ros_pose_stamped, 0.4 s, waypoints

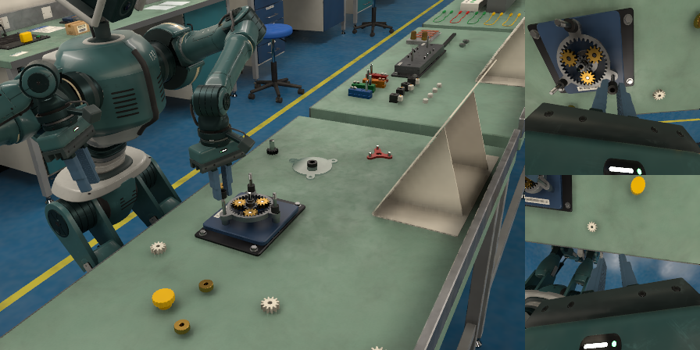R 277 -328 200, 21 7 -98, 35 -94 0, 24. L 429 -112 102, 1 1 -100, -34 -94 -1, 17. Base. Camera 1059 -915 669, -48 74 -46, 85 52 -6
right_pose: {position: {x: 0.2771, y: -0.3277, z: 0.2000}, orientation: {x: -0.978, y: -0.175, z: -0.109, w: 0.019}}
right_gripper: {position: 0.0238}
left_pose: {position: {x: 0.4287, y: -0.1117, z: 0.1022}, orientation: {x: -0.985, y: 0.175, z: -0.003, w: 0.006}}
left_gripper: {position: 0.0168}
base: {forward: 0.0000, left: 0.0000, turn_left: 0.000}

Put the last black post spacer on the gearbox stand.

left_pose: {position: {x: 0.4280, y: -0.1111, z: 0.0717}, orientation: {x: -0.985, y: 0.175, z: -0.003, w: 0.006}}
left_gripper: {position: 0.0110}
